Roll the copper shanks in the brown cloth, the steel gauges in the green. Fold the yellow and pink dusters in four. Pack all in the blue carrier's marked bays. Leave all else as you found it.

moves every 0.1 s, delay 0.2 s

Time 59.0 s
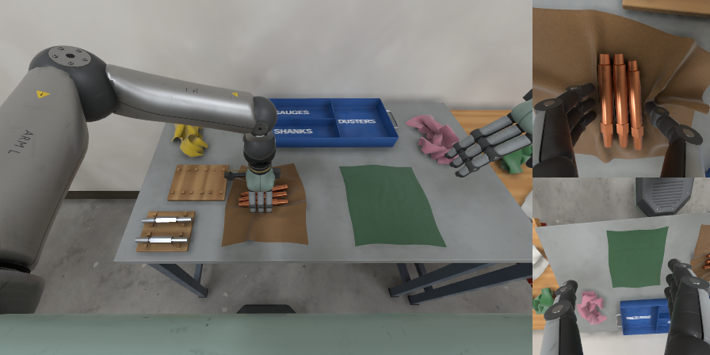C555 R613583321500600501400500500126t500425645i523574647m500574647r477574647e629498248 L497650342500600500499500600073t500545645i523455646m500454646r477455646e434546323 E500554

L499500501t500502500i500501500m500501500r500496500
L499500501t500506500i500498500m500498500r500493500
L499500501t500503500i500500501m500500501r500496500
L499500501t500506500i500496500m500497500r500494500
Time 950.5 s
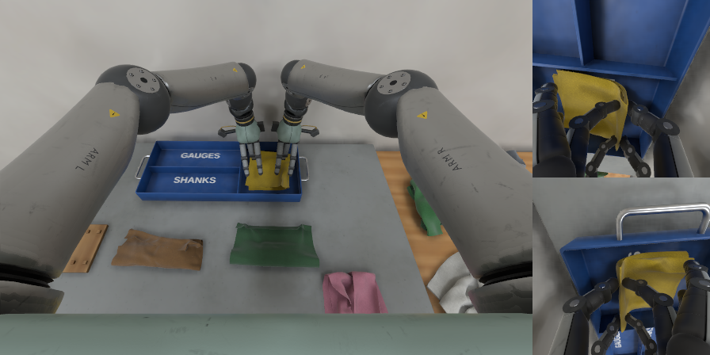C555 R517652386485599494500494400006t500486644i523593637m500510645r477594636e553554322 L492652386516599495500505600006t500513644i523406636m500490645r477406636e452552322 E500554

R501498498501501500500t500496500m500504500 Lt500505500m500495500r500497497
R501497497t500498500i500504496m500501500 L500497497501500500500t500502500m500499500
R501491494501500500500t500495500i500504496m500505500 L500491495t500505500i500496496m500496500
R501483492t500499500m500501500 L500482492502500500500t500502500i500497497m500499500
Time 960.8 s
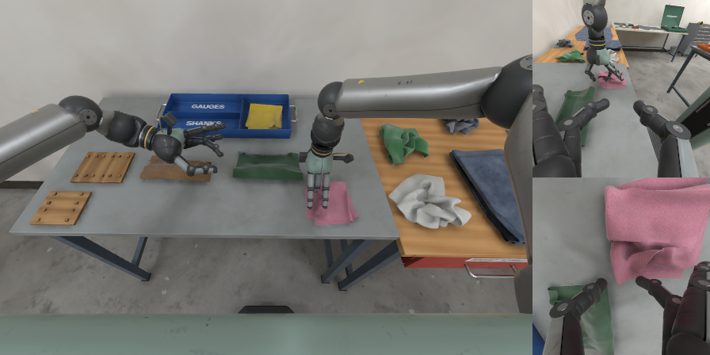C555 R541652358500600502500502400041t500470645i523601631m500529647r477602629e592545317 L468612345593534484483500401034t500527645i523397629m500475647r477398629e373569283 E500554

R502504498497500500500m500499500
R503507499494499500500
R503509499492499500500t500501500
R502510499491500500500
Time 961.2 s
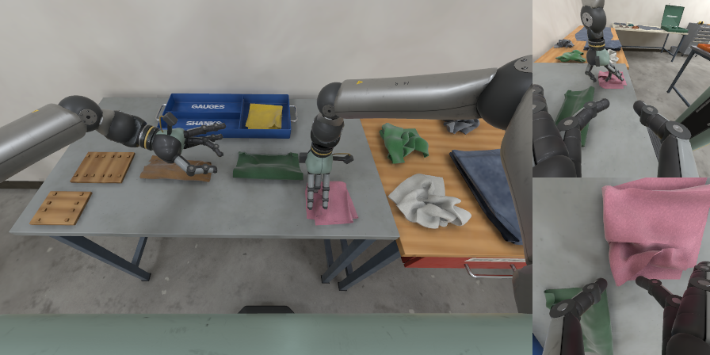C555 R541654358500600498500498400041t500470645i523601631m500529647r477602629e591546318 L468612345593534484483500401034t500527645i523397629m500475647r477398629e372569284 E500554

R502510499492500500500i500502498m500498500
R502507499494500500500i500503497m500499500
R502504498496500501500
hold
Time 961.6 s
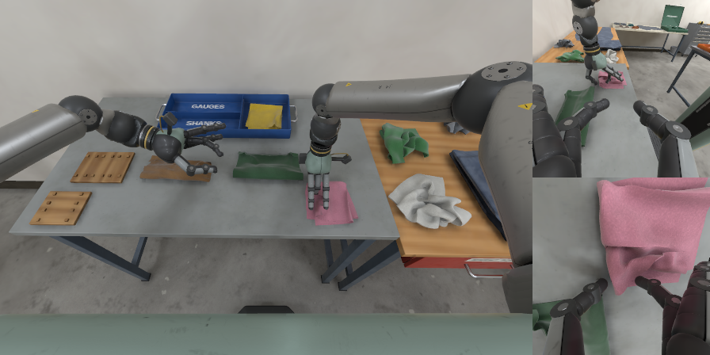C555 R542658357500599486501486401039t500471645i523601631m500527647r477602629e585550319 L468612345593534484483500401034t500527645i523397629m500475647r477398629e373569283 E500554

hold
hold
hold
Rt500501500i500502498m500498500
R501500499t500505499i500501499m500492498r500499501
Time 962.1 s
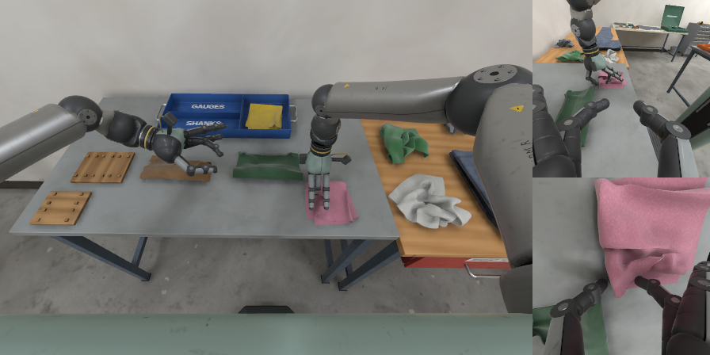C555 R542659357499599483501483401038t500471645i523601631m500527647r477602629e584551320 L468612345593534484483500401034t500527645i523397629m500475647r477398629e372569283 E500554

Rt500502500i500502498m500498500r500501500
R501500499t500503499m500495499
Rt500501500m500500501
Rm500499500
Rt500506499i500502499m500492498r500499501
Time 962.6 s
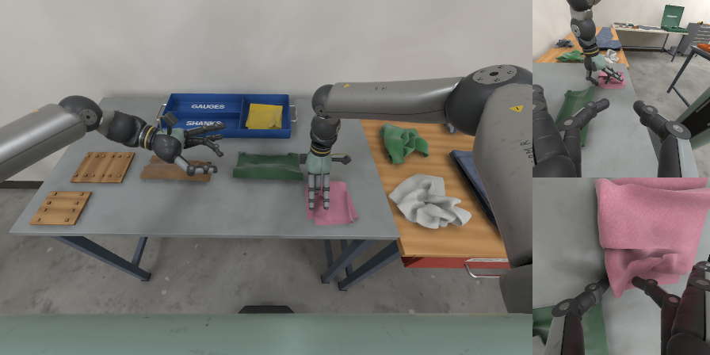C555 R542659357499599483501483401032t500473645i523600632m500523646r477603629e584551320 L468612345593534484483500401034t500527645i523397629m500475647r477398629e373569283 E500554

Rt500502500i500503497m500499500r500501499
R501499500t500503500i500502498m500495499r500500499
Rt500499501i500502498m500502501r500501499
Rt500500501m500500501
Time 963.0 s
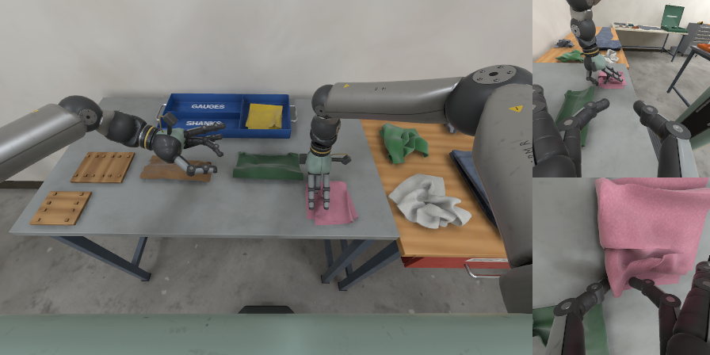C555 R542659357499599483501483401024t500477644i523601631m500519646r477601630e584551320 L468612345593534484483500401034t500527645i523397629m500475647r477398629e373569283 E500554

R501500499t500506499i500498502m500492498r500501499
Rt500501500i500501500m500499500r500503497
Rt500504500
Rt500504499m500496499r500503498
Rt500509497i500497503m500487495r500499500
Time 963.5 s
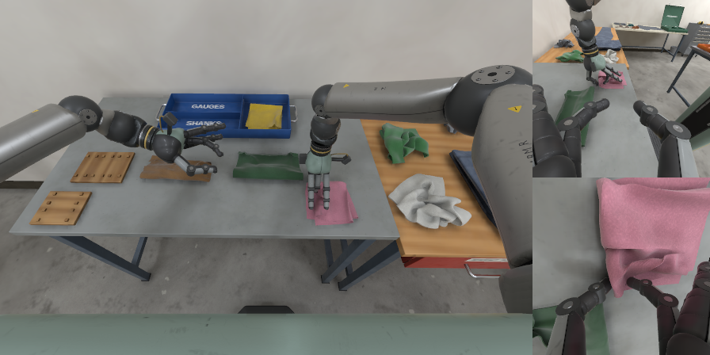C555 R542660358499599483501483401018t500479644i523602630m500515645r477599632e584551320 L468612345593534484483500401034t500527645i523397629m500475647r477398629e373569283 E500554

Rt500513495i500494505m500480492r500496504
Rt500512496i500492507m500483493r500494505
R500500500t500510497m500488495r500494505
Ri500493505m500488495r500493505
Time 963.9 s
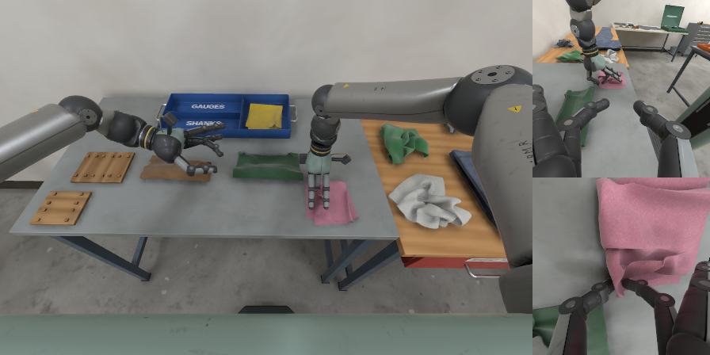C555 R542660358499599483501483401002t500486642i523599632m500506642r477598633e584551320 L468612345593534484483500401034t500527645i523397629m500475647r477398629e373569283 E500554

Rt500510496m500487494r500493505
R501499499m500486494r500494504
Rt500511496r500495503
Ri500502499
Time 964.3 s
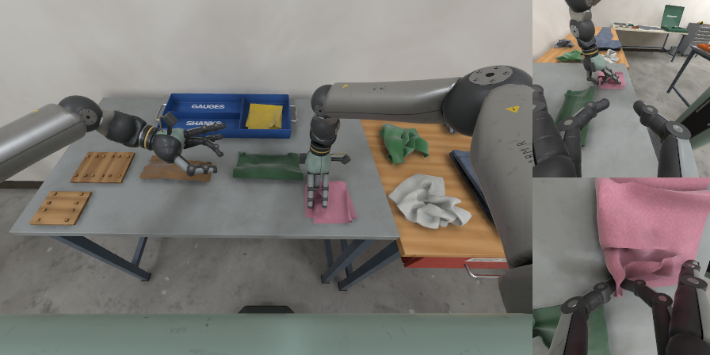C555 R542660358499599483501483401001t500487643i523589640m500505643r477591639e583552320 L468612345593534484483500401034t500527645i523397629m500475647r477398629e373569283 E500554

Rr500498501
Rm500485493r500497501
Rt500512495
R501500499r500497502
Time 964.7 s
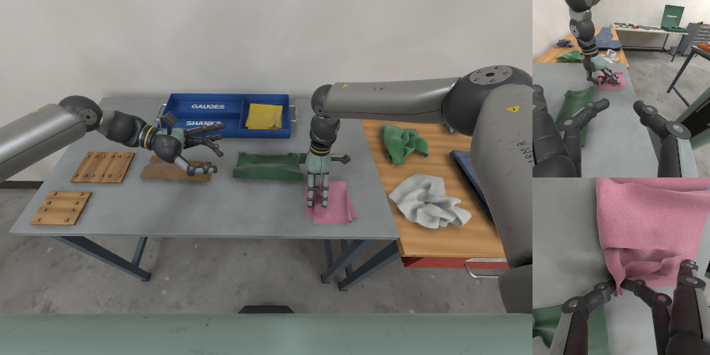C555 R542660358499599483501483401001t500487643i523588641m500505643r477586642e583552320 L468612345593534484483500401034t500527645i523397629m500475647r477398629e373569283 E500554

Rr500495502
R501499499r500496502
Rr500498501
Rr500498501
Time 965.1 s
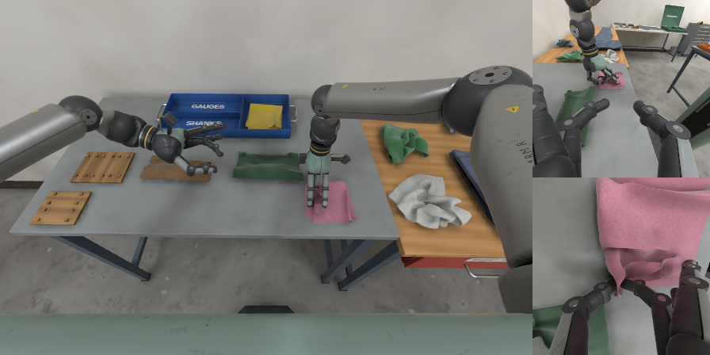C555 R542660358499599483501483401001t500487644i523589640m500505644r477580644e583552320 L468612345593534484483500401034t500527645i523397629m500475647r477398629e373569283 E500554

hold
R501495498r500499500
R501488498499500499500r500499500
R501478497
R500469496e503480499
R501465496e503476498
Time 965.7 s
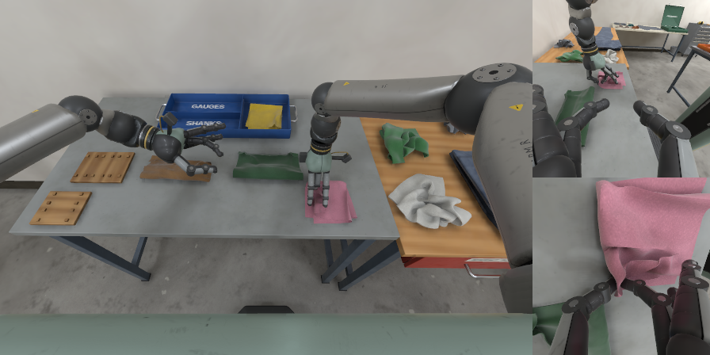C555 R542657358500598483501483402001t500487644i523589640m500505644r477578645e583550320 L468612345593534484483500401034t500527645i523397629m500475647r477398629e372569283 E500554

R501468496e502481498
R501469495501501500500e504484497
R500471495502501500500e503478496
R498471495502500500500e501474495
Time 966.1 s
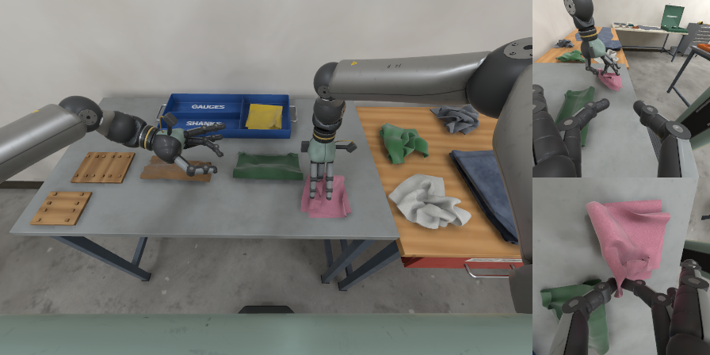C555 R542644357500598483501483402001t500487644i523589640m500505644r477577645e586541319 L468612345593534484483500401034t500527645i523397629m500475647r477398629e373569283 E500554

R498470495503500500500
R497471495503500500500
R497471495503500500500e500477494
R496472494503500500500e498474493
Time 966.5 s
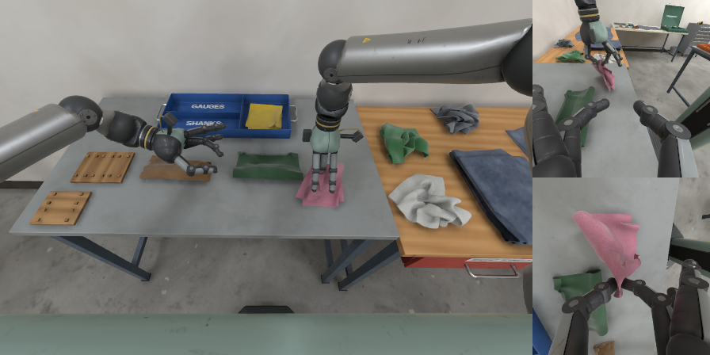C555 R541631355500599486500486401001t500487644i523589640m500505644r477577645e589531316 L468612345593534484483500401034t500527645i523397629m500475647r477398629e373569283 E500554

R495472494503500500500
R495472494503500500500
R494471494503500500500e499482493
R491471493502500500500e493476492
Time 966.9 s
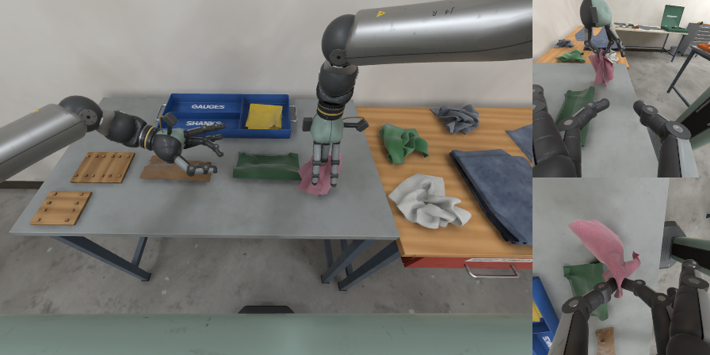C555 R538619353500600491500491400001t500487644i523589640m500505644r477577645e590521313 L468612345593534484483500401034t500527645i523397629m500475647r477398629e373569284 E500554

R486470492502500500500e490475492
R483469491503500500500
R481469491503500500500
R482471492503500500500e486478491
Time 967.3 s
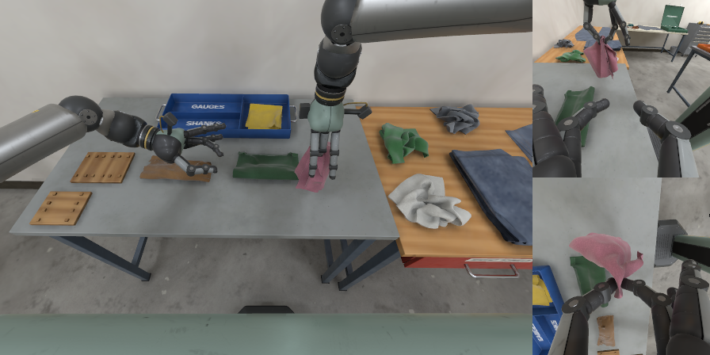C555 R534606351500600495500495400001t500487644i523589640m500505644r477577645e589511309 L468612345593534484483500401034t500527645i523397629m500475647r477398629e372569284 E500554

R484475492502500500500e484477490
R487480493502500500500e488484493
R491486496
R495492497
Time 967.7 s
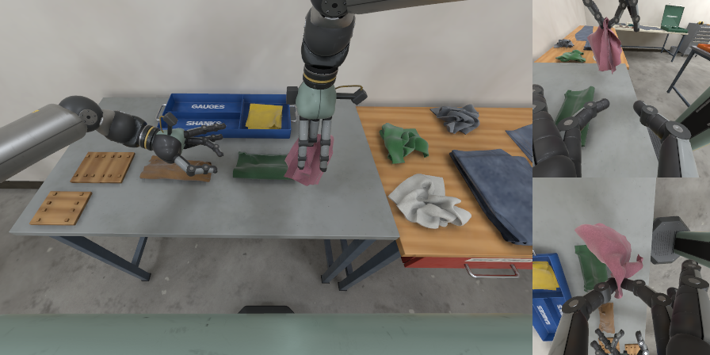C555 R526594348501600500500500400001t500487644i523589640m500505643r477577645e584502305 L468612345593534484483500401034t500527645i523397629m500475647r477398629e373569284 E500554

hold
hold
hold
R501499499501500500500
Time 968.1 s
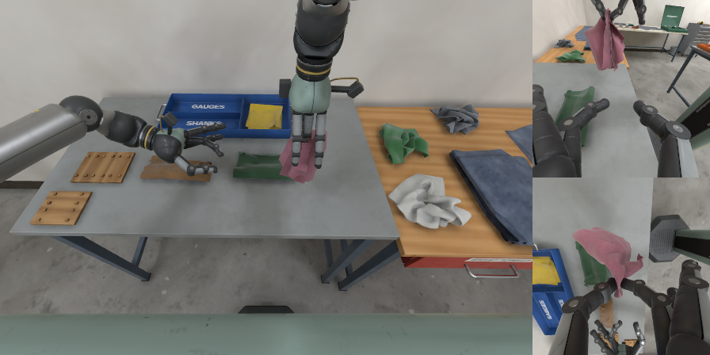C555 R523590347500600501500501400001t500487644i523589640m500505643r477577645e582499304 L468612345593534484483500401034t500527645i523397629m500475647r477398629e373569284 E500554

hold
hold
hold
hold
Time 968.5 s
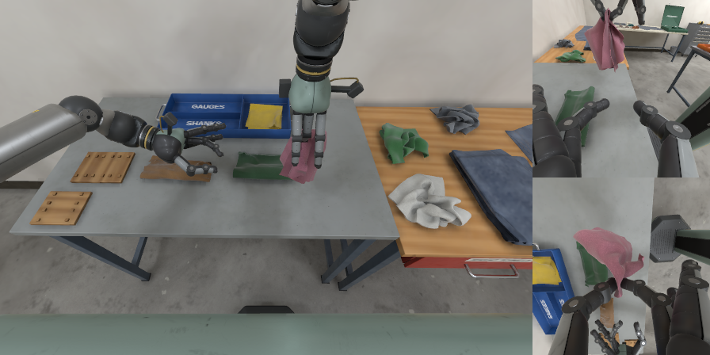C555 R523590347501600501500501400001t500487644i523589640m500505643r477577645e582499304 L468612345593534484483500401034t500527645i523397629m500475647r477398629e373569284 E500554

hold
hold
hold
hold
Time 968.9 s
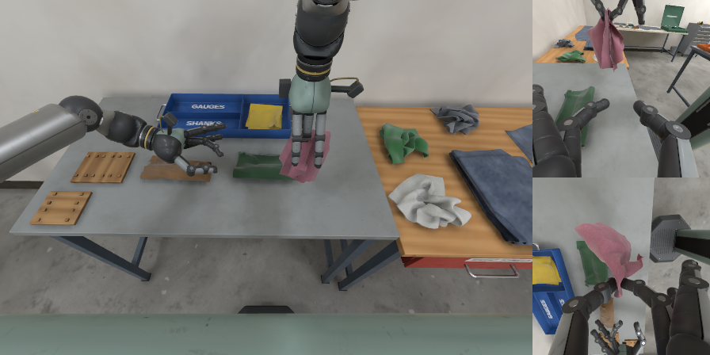C555 R523590347501600501500501400001t500487644i523589640m500505643r477577645e582499304 L468612345593534484483500401034t500527645i523397629m500475647r477398629e373569284 E500554

hold
hold
hold
hold
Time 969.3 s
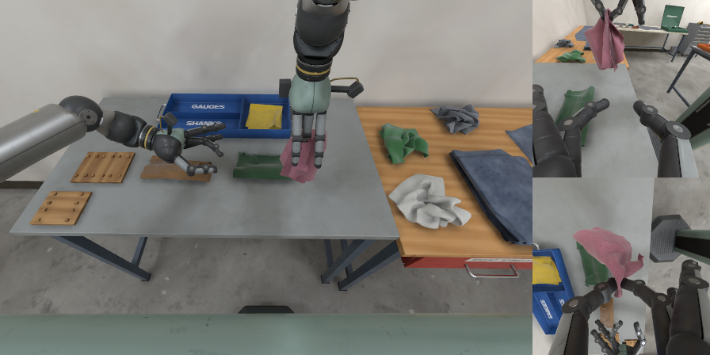C555 R523590347501600501500501400001t500487644i523589640m500505643r477577645e582499304 L468612345593534484483500401034t500527645i523397629m500475647r477398629e373569284 E500554

hold
hold
hold
hold
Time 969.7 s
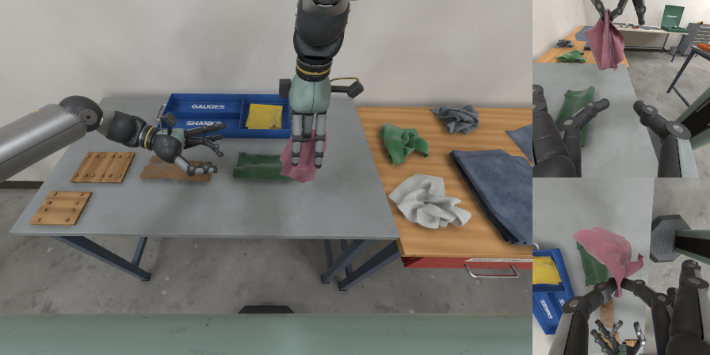C555 R523590347501600501500501400001t500487644i523589640m500505643r477577645e582499304 L468612345593534484483500401034t500527645i523397629m500475647r477398629e373569284 E500554

hold
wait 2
R501499499500499500500 L502499499
R501499499500497500500
R500499499500495500500 L503499499
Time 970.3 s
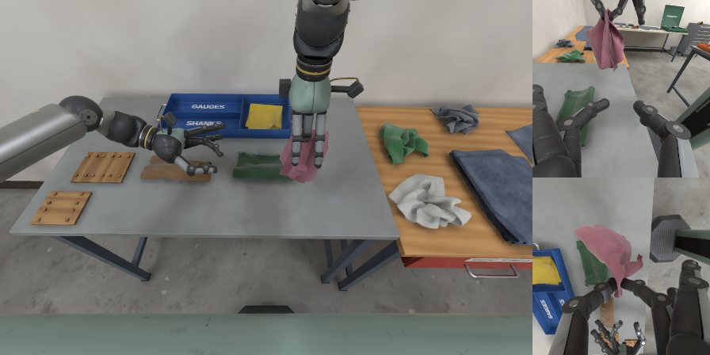C555 R523590347501600501500501400001t500487644i523589640m500505643r477577645e582499304 L468612345593534484483500401034t500527645i523397629m500475647r477398629e373569284 E500554

R499498499500494500500 L504499498
R498498499500492500500 L505499498
R497499500500490500500 L506500499
R497499500500488500500 L507500499
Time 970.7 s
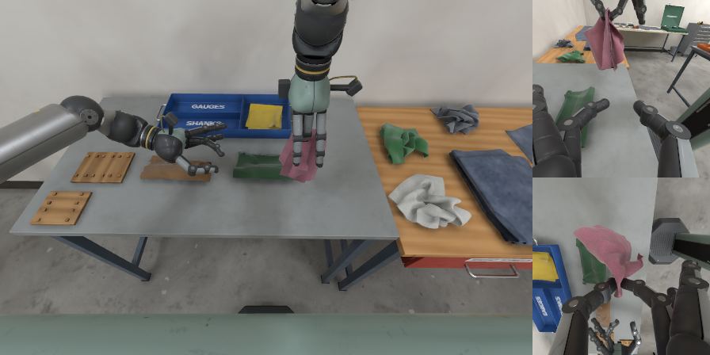C555 R522590347501600501507501400001t500487644i523589640m500505643r477577645e581499304 L469612345593534484483500401034t500527645i523397629m500475647r477398629e373570284 E500554

R497498500500487500500m500484493 L507499499
R497498500500487501500 L507499499e503500504
R496498500500486501500 L508499499e503499504
R496498500500485500500t500513495m500484492 L509499499
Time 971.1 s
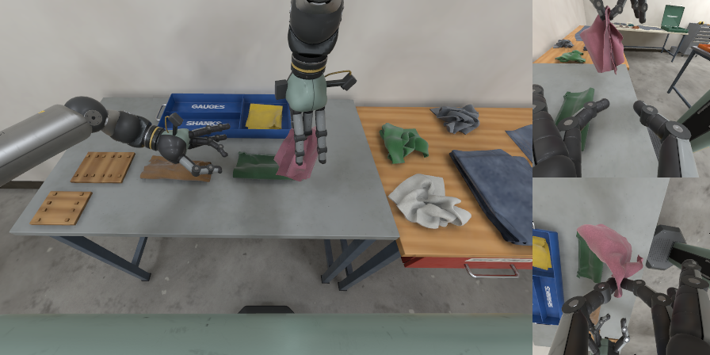C555 R520589348501600501525501403000t500487644i523589640m500505644r477577645e579498304 L471612345593534484483500401034t500527645i523397629m500475647r477398629e374570285 E500554

R495498500500484500500 L509500499
R495498500500484500500 L508500500
R496498500499484500500 L508499500
R496498500499485500500t500514494 L508499499
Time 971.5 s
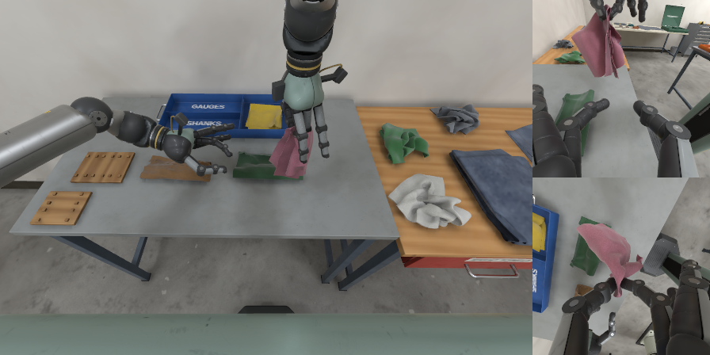C555 R518589348500600501546501411000t500487644i523589640m500505644r477577645e577497304 L474612345593534484483500401034t500527645i523397629m500475647r477398629e374570286 E500554

R496498500500485500500 L508499498
R496498501500486500500 L508499499
R496499500500487500500 L507499499
R497499500500488501500m500483491 L506500499
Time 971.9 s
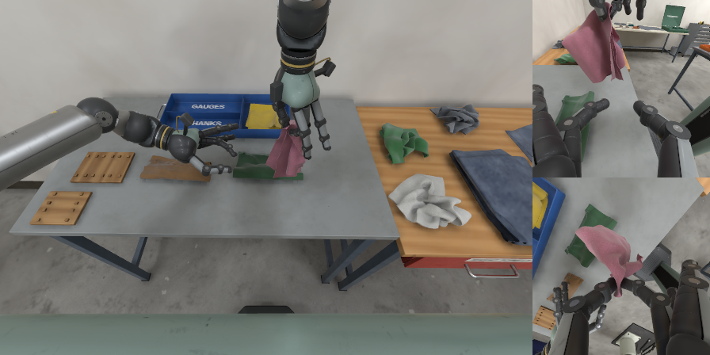C555 R516588349500600500565500424000t500487644i523589640m500505644r477577645e574496303 L477612345593534484483500401034t500527645i523397629m500475647r477398629e376571287 E500554

R498498500500489501500 L506500499
R498498499500491500500 L506499499
R499499499500493500500e492497499 L505499499
R499499499500495500500
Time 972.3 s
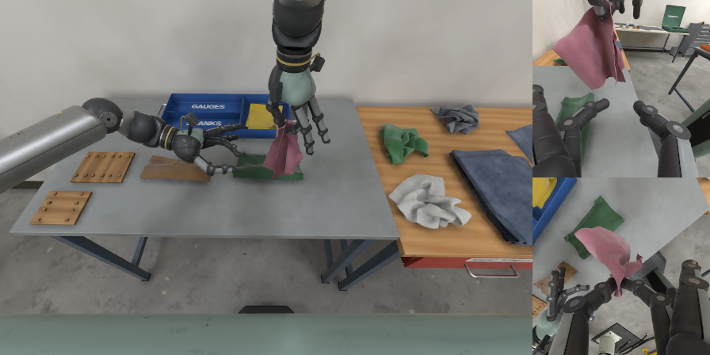C555 R514588350500600500578500438000t500487644i523589640m500505644r477577645e572495303 L480613346593534484483500401034t500527645i523397629m500475647r477398629e377572288 E500554

R500499499500497500500 L502499499
R501499499
hold
hold
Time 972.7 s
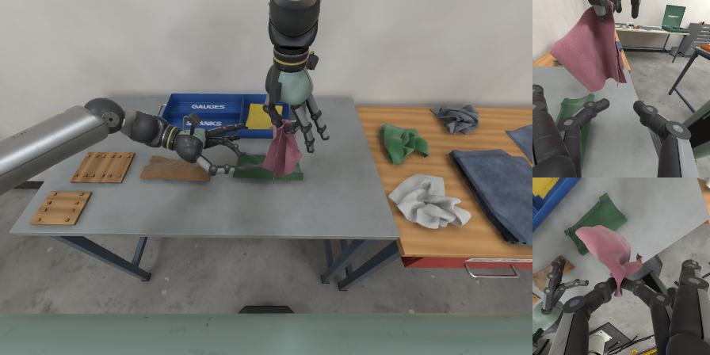C555 R513588350500600500583500444000t500487644i523589640m500505644r477577645e570494302 L481613346593534484483500401034t500527645i523397629m500475647r477398629e377573288 E500554

hold
hold
L502499498
hold
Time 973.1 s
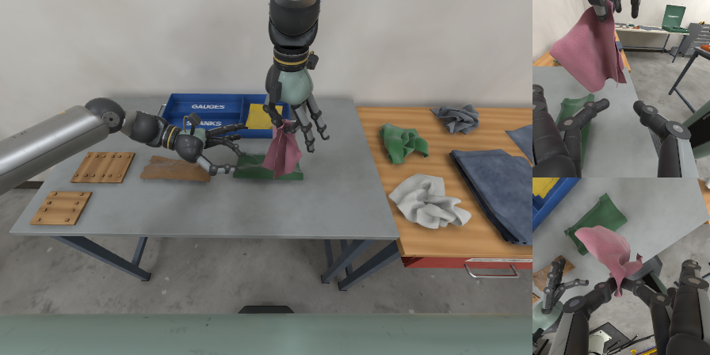C555 R513588350500600500583500445000t500487644i523589640m500505644r477577645e569494302 L481612346593534484483500401034t500527645i523397629m500475647r477398629e377573288 E500554

L502499499
hold
hold
hold
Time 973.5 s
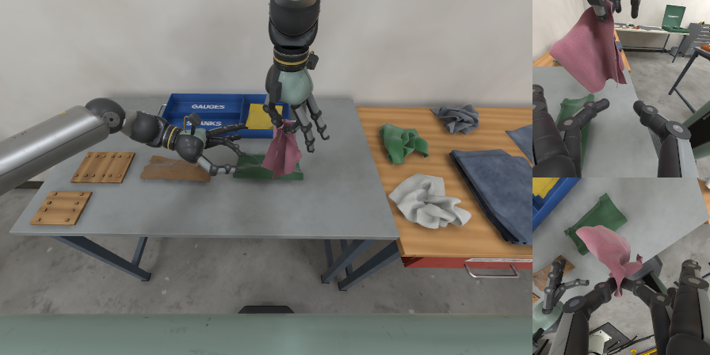C555 R513588350500600500583500445000t500487644i523589640m500505644r477577645e569494302 L482612346593534484483500401034t500527645i523397629m500475647r477398629e377573288 E500554

hold
hold
hold
hold
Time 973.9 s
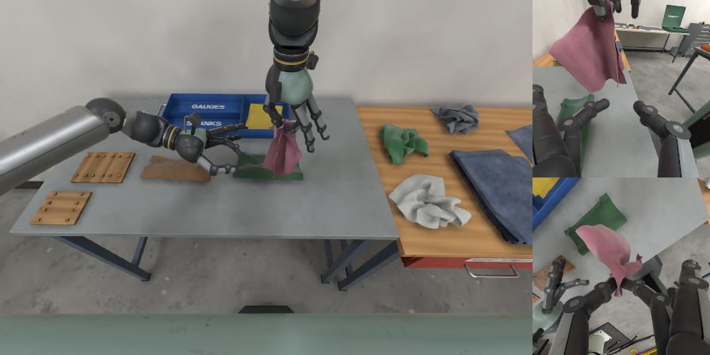C555 R513588350500600500583500444000t500487644i523589640m500505644r477577645e569494302 L482612346593534484483500401034t500527645i523397629m500475647r477398629e377573288 E500554

hold
hold
hold
hold
hold
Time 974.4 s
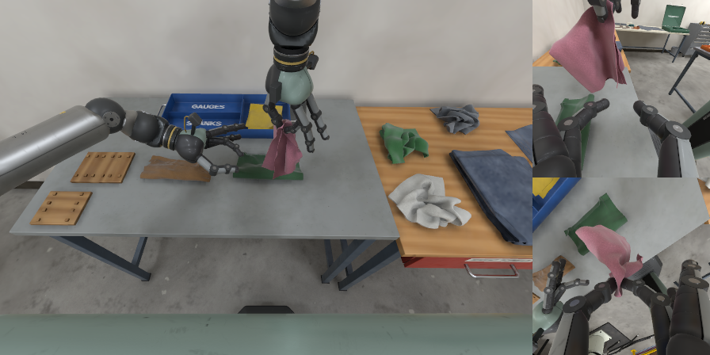C555 R513588350500600500583500444000t500487644i523589640m500505644r477577645e569494302 L482612346593534484483500401034t500527645i523397629m500475647r477398629e377573288 E500554

hold
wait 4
L506499499500499500500t500499500m500501500
L511499499500497500500t500498500m500502500
L516500499500496500500t500497499i500501501m500505499r500501501
